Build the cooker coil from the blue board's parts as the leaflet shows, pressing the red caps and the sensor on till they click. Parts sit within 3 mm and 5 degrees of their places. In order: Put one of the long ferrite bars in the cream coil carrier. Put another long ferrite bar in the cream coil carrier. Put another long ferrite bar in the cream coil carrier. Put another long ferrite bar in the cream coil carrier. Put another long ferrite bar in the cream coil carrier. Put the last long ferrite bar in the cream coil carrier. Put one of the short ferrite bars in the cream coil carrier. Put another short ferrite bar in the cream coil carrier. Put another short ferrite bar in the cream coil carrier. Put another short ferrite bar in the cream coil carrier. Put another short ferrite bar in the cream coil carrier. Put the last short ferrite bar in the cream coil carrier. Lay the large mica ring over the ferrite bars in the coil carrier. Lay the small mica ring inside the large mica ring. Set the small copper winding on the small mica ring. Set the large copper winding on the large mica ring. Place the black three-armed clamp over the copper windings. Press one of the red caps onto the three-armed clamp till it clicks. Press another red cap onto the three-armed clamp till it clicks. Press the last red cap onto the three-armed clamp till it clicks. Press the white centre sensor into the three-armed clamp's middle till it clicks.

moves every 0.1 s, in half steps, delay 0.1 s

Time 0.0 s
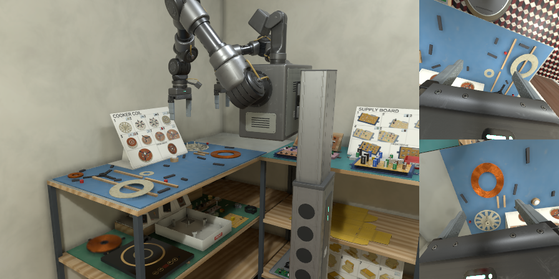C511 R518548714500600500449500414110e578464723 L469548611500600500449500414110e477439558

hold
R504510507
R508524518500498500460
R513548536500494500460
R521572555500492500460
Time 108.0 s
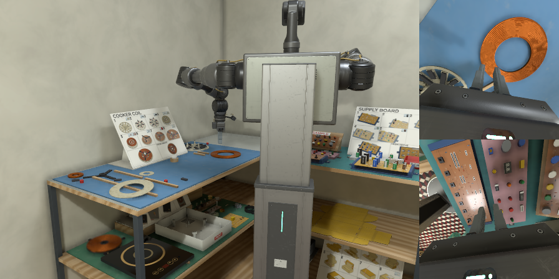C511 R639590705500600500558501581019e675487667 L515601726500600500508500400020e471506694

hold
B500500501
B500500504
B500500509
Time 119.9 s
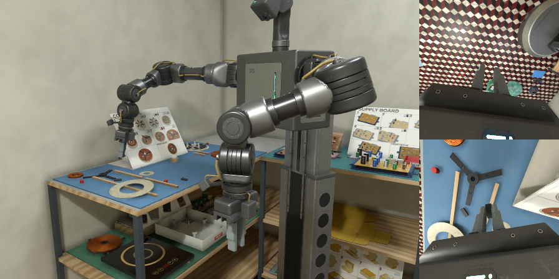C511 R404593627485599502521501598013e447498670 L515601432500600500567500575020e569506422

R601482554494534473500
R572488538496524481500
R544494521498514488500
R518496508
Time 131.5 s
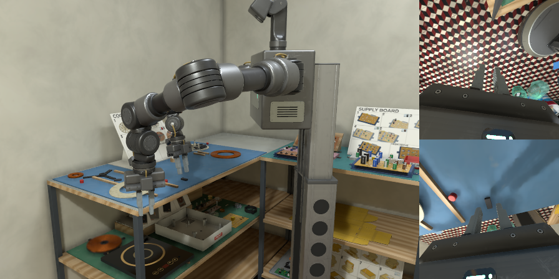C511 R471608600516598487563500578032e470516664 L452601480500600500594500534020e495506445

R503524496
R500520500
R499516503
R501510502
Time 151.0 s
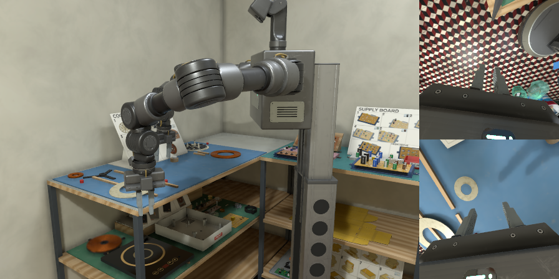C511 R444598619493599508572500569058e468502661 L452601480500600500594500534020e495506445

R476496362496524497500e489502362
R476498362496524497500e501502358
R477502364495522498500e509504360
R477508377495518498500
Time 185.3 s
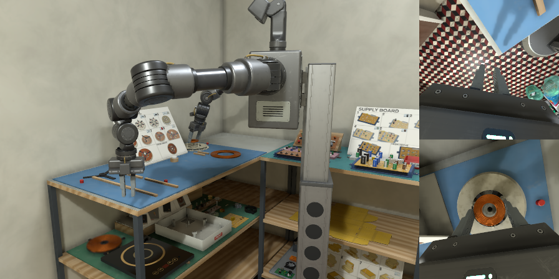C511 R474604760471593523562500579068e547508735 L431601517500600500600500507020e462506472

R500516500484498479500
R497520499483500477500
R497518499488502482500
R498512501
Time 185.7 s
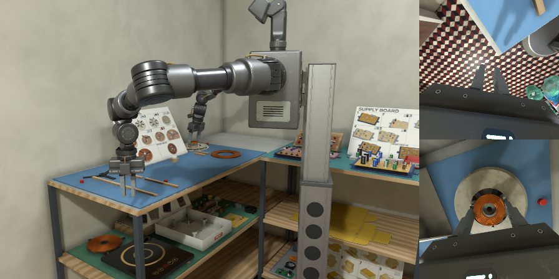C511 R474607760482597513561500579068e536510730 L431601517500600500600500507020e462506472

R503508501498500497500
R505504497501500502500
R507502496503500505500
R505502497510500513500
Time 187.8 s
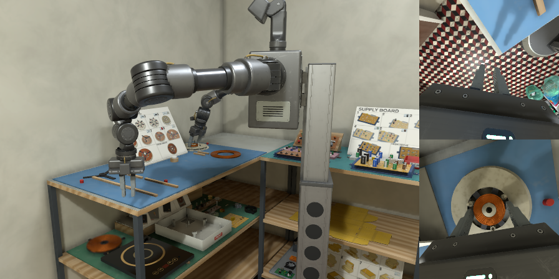C511 R475610759470593523561500579073e547511735 L431601517500600500600500507020e462506472

R532456450494508494500
R550468417491514489500
R564482398487520484500e512480505
R570494388483524482500e504482503
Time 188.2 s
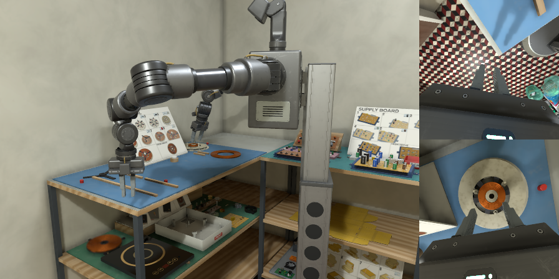C511 R482602747477595521567500574058e552506737 L431601517500600500600500507020e462506472

R571500385480526481500
R570500383480528481500
R572500382479528482500
R569502386480524484500
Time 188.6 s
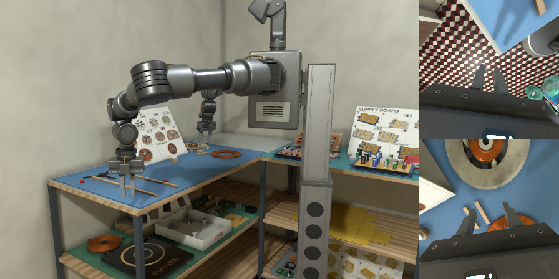C511 R496601724491599511580500561058e552505737 L431601517500600500600500507020e462506472

R564506393482522487500
R550518417485516490500
R530532451
R512534480496504497500
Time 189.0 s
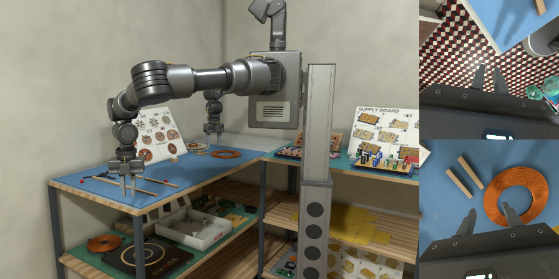C511 R507603705499600501587500550058e551508737 L431601517500600500600500507020e462506472

R503524494e492504498
R502512499e494502497
hold
R502500499
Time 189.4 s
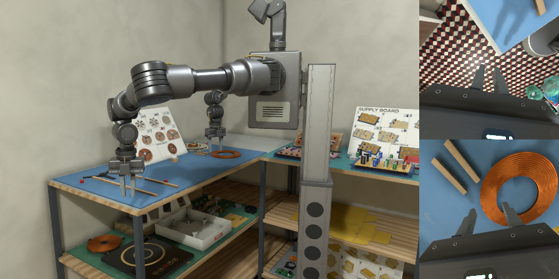C511 R508608704500600500587500548058e550509736 L431601517500600500600500507020e462506472

hold
hold
R500512500
R500524500
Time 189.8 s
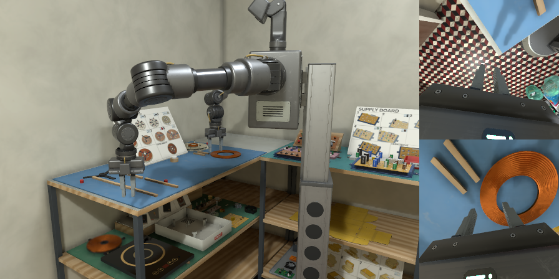C511 R508608704500600500587500549058e550509736 L431601517500600500600500507020e462506472

R500528500
R500524500
R500520500
R500514500
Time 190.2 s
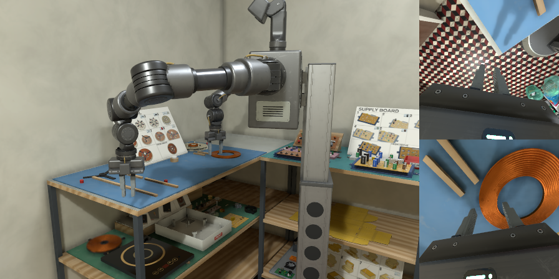C511 R508613704500600500587500548058e549512736 L431601517500600500600500507020e462506472

R500508500
R500504500500498500473
R500502500
hold
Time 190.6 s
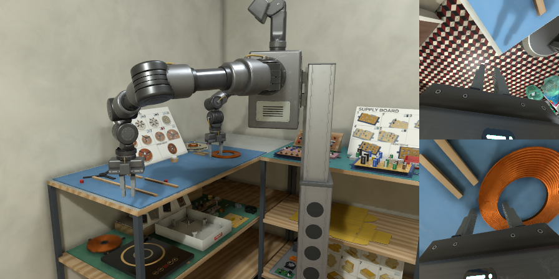C511 R508615704500600500587500549049e548513735 L431601517500600500600500507020e462506472

hold
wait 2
R500496500500500500491
R500478500
R496454505500498500500
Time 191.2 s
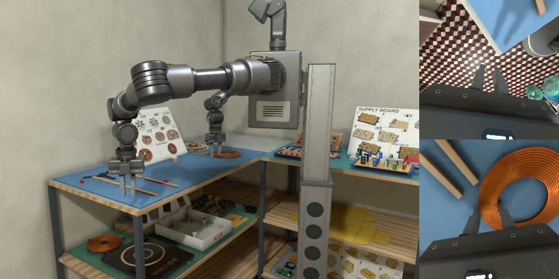C511 R508615704500600500587500549039e549512736 L431601517500600500600500507020e462506472

R477434524499482498500
R452426550501462497500
R428446577502446499500e474458494
R412470593502434499500
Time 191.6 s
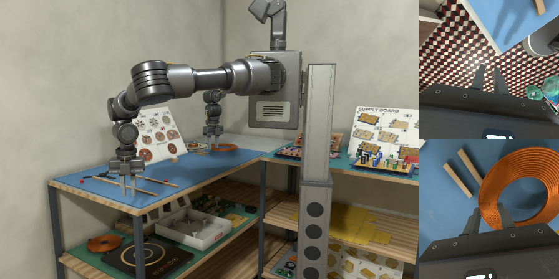C511 R502602710500600499577501564039e548505736 L431601517500600500600500507020e462506472

R407486600502428499500
R409488599502428499500
R412490597503436501500
R420496586503446501500
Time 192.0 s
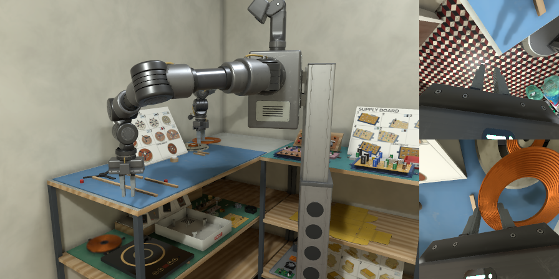C511 R485600728500600498542501591039e539503732 L431601517500600500600500507020e462506472

R443512562504464500500
R465526536504480500500
R488526516
R498516505
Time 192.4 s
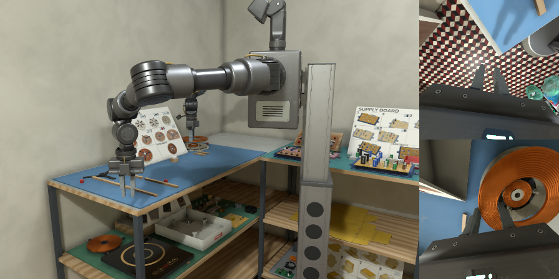C511 R472603742500600498514502599039e525506724 L431601517500600500600500507020e462506472

R502506499
R502502499504500500500
hold
hold
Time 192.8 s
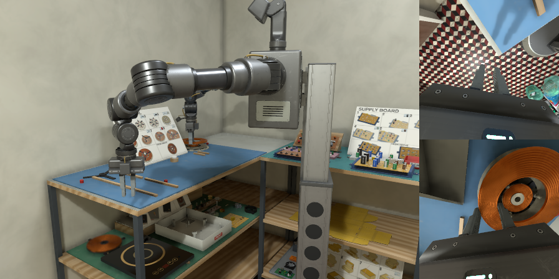C511 R472605742500600499514501599039e525507724 L431601517500600500600500507020e462506472

hold
hold
hold
hold
R502496499
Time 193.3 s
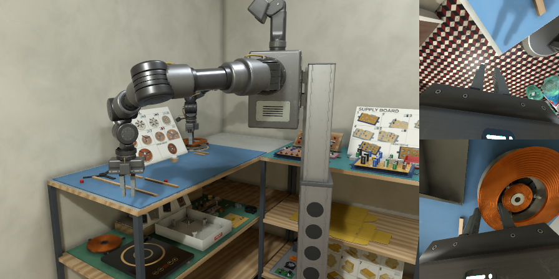C511 R472605742500600500514500599039e525507724 L431601517500600500600500507020e462506472

hold
hold
hold
R503508501
R503518501
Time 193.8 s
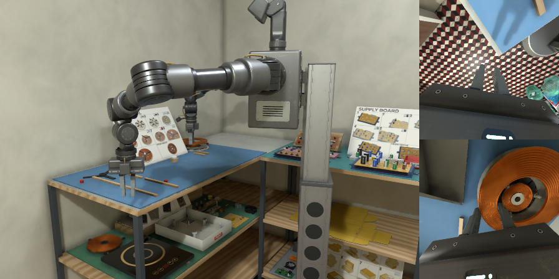C511 R473605742500600500514500599039e525507724 L431601517500600500600500507020e462506472

R503522501
R500518500
R500516500
R500510500
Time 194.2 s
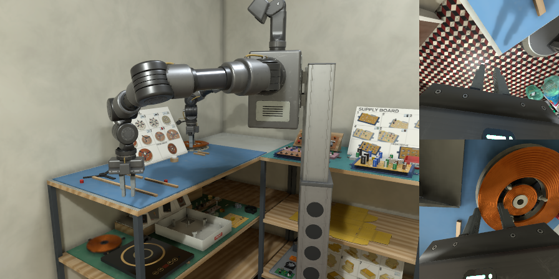C511 R473610742500600500514500599039e524511723 L431601517500600500600500507020e462506472

R500506500
R500502500
hold
hold
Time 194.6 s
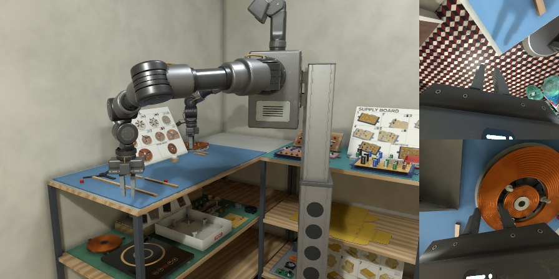C511 R473611742500600501514499599039e523512723 L431601517500600500600500507020e462506472

hold
hold
R502500499500500500510
R502500499500500500506
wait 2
R500490500
R500474500
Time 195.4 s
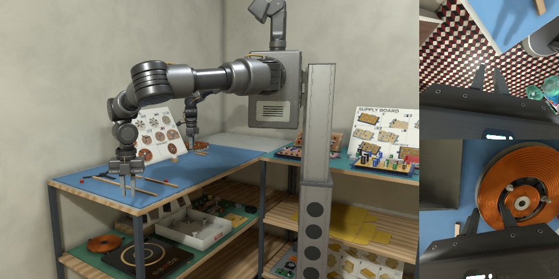C511 R473611742500600501514499599045e524511723 L431601517500600500600500507020e462506472

R508454489498508501485
R525436470497524499500
R539432451500544500500e558452539
R550442438500560500500e564460537
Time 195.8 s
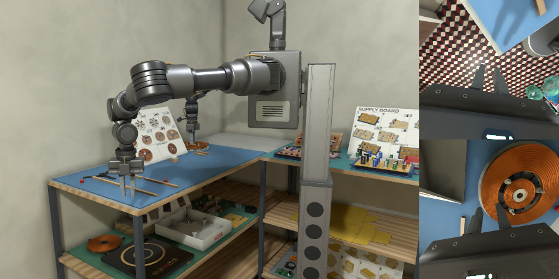C511 R476601738500600500525500597030e532503728 L431601517500600500600500507020e462506472

R553454434500564500500
R548462439499560498500
R539470451499546498500
R530480463499532498500
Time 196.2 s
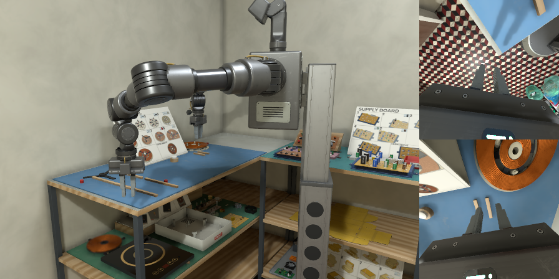C511 R485593727500600500559500581030e540500733 L431601517500600500600500507020e462506472

R519488476499518498500
R508494489
hold
hold
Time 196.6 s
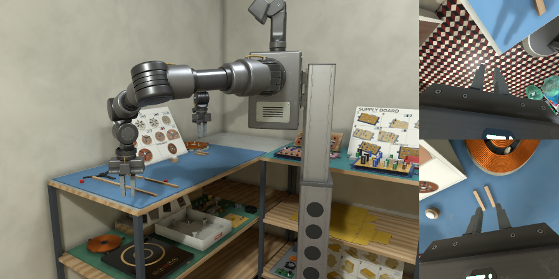C511 R489590722500600500571500571030e544499734 L431601517500600500600500507020e462506472

hold
hold
hold
R500502500
hold
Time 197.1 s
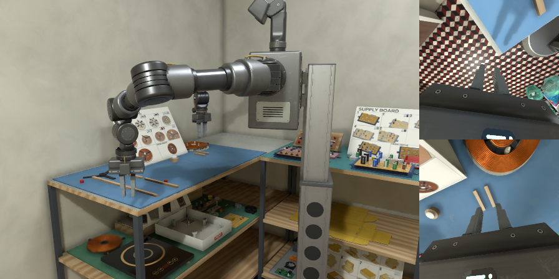C511 R489590722500600500571500571030e544499734 L431601517500600500600500507020e462506472

hold
hold
hold
B500500505
B500500516
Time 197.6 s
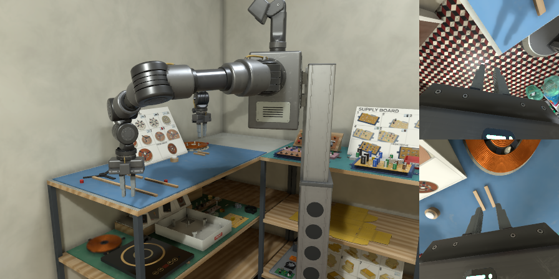C511 R488590721500600500570500571030e543499734 L431601517500600500600500508020e462506472

B500500529
R498498497 L500500496 B500500540
R497498495 B500500549
L502500495 B500500558
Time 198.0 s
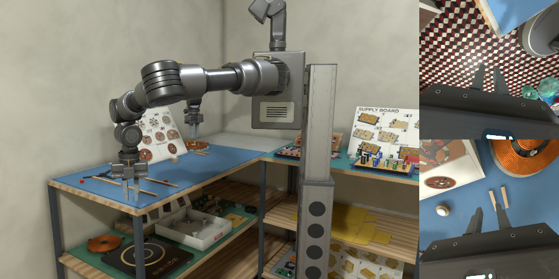C511 R473590710500600500562500578030e526499729 L439601500500600500598500519020e475506459

B500500565
R499498498 L502500499 B500500571
B500500576
B500500579
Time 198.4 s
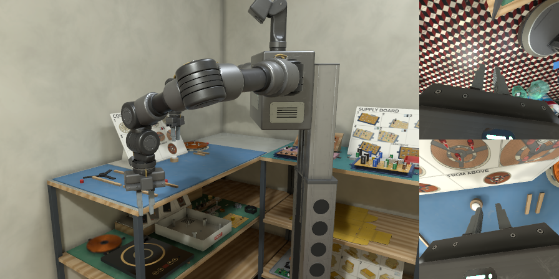C511 R447590685500600500544500590030e495499714 L459601473500600500592500539020e503506440

B500500579
L502500499 B500500578
B500500574
B500500569
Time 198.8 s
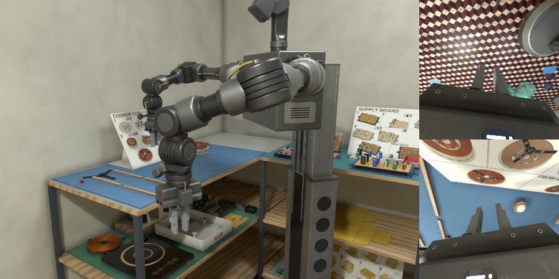C511 R428590656500600500525500597030e472499697 L483601450500600500582500557020e529506429

B500500563
B500500555
R501500502 L499498503 B500500547
B500500537
